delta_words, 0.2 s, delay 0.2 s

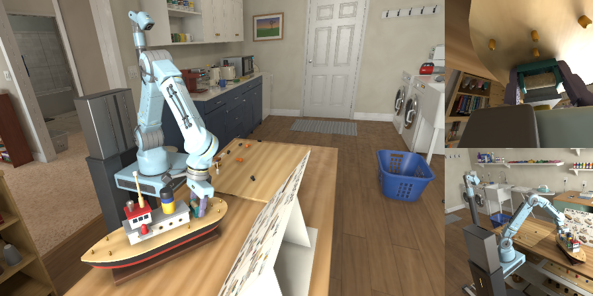R -118 450 641, -21 97 -15, 51 -3 -86, 51. Base. Camera 1390, -2 39 92, 100 6 0

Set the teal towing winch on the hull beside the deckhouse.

R down 1 tipaway 0 open 10 B500500500
